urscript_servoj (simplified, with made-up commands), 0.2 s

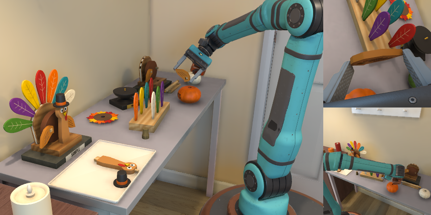R joints 52 -12 123 49 86 21, 448 -220 153, 49 59 -64, 84 -10 54, 77. Base. Camera 109 1137 556, 28 -88 -37, -95 -31 2
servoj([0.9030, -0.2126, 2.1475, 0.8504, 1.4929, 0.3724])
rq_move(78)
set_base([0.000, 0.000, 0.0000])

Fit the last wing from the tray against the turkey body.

servoj([0.9799, -0.1155, 2.0735, 0.8509, 1.4841, 0.6998])
rq_move(101)
set_base([0.000, 0.000, -0.0001])
